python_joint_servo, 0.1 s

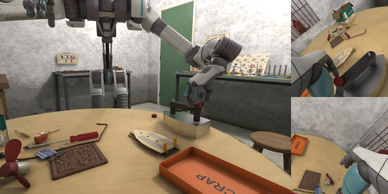R joints 81 58 -51 131 -127 93 -120, 613 -211 423, 0 0 -100, 100 0 0, 119, tips 21 -14 152, 30 130 154, 6 130 155. L joints 45 47 -28 91 82 -75 -59, 661 313 112, 1 1 -100, -26 97 1, 18, tips 24 -31 133, 25 -85 135, 9 -55 93. Torso joints 504. Base. Camera 1236 -54 291, -95 25 -21, 25 97 0
right.servo_j([1.409, 1.012, -0.897, 2.285, -2.213, 1.624, -2.089])
right.gripper.move(0.119)
right.move_thumb(0.021, -0.014, 0.152)
right.move_index(0.030, 0.130, 0.154)
right.move_middle(0.006, 0.130, 0.155)
left.servo_j([0.788, 0.814, -0.480, 1.593, 1.426, -1.300, -1.023])
left.gripper.move(0.018)
left.move_thumb(0.024, -0.031, 0.133)
left.move_index(0.025, -0.085, 0.135)
left.move_middle(0.009, -0.055, 0.093)
torso.move(0.504)
base.move(0.000, 0.000, 0.000)

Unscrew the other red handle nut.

right.servo_j([1.408, 1.013, -0.896, 2.285, -2.212, 1.623, -2.089])
left.servo_j([0.940, 0.753, -0.585, 1.426, 1.546, -1.574, -1.464])
left.gripper.move(0.008)
left.move_thumb(0.024, -0.039, 0.133)
left.move_index(0.026, -0.077, 0.135)
left.move_middle(0.009, -0.055, 0.092)
